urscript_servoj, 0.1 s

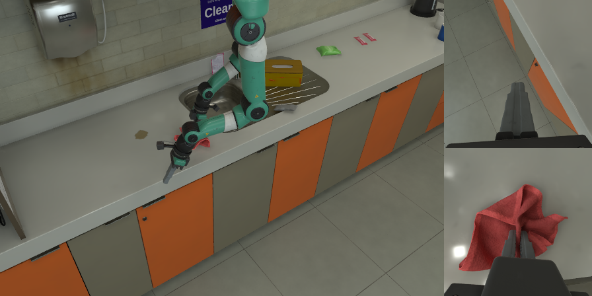R joints -22 -12 67 0 -38 0, 200 -121 921, 27 11 -96, 37 -93 0, 7. L joints 12 -15 93 0 -52 -1, 280 256 1019, 43 8 -90, 19 -98 0, 0. Torso joints 623. Base. Camera 80 1307 2132, -1 -74 -67, -100 1 0
servoj([-0.3754, -0.2086, 1.1649, 0.0007, -0.6564, -0.0086]) # right
rq_move(234) # right
servoj([0.2031, -0.2574, 1.6228, 0.0068, -0.9096, -0.0100]) # left
rq_move(255) # left
set_torso([0.623])
set_base([0.000, 0.000, 0.0000])

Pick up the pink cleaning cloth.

servoj([-0.3159, -0.2274, 1.3302, 0.0041, -0.7714, -0.0085]) # right
rq_move(238) # right
set_base([0.000, 0.000, -0.0001])
